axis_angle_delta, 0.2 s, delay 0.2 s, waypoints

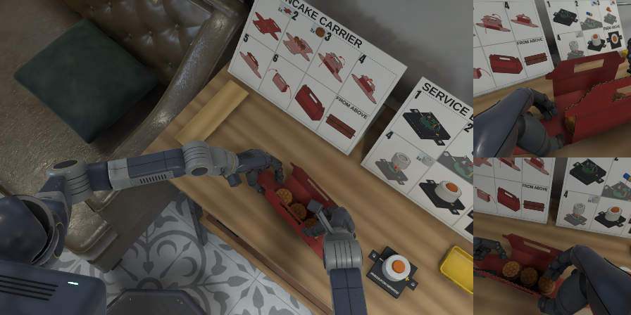R 556 -100 114, -19 44 -88, 97 -6 -24, 33, tips 15 15 125, 23 62 126, 6 63 125, -10 40 66, -22 39 59. L 575 61 19, 7 -56 -83, -99 4 -11, 32, tips 16 -24 125, 24 -70 125, 7 -71 125, -10 -40 66, -22 -40 60. Base. Camera 202 -188 1291, 26 26 -93, 73 -69 1

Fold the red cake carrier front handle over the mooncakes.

right position: 0.3 0.0 -0.1; rotation: -0.10 0.99 -0.01 1.1; gripper: 2.7; thumb: 0.0 0.2 0.0; index: 0.0 -0.6 0.0; middle: 0.0 -0.5 0.0; ring: 0.0 0.0 0.0; little: 0.0 0.0 0.0
left position: -0.1 -0.1 -0.8; rotation: 0.68 -0.17 0.71 0.5; gripper: 3.6; thumb: -0.7 0.4 -0.1; index: 0.0 0.0 0.0; middle: 0.0 0.0 0.0; ring: 0.0 0.0 0.0; little: 0.0 0.0 0.0
base: 0.0 0.0 0.0
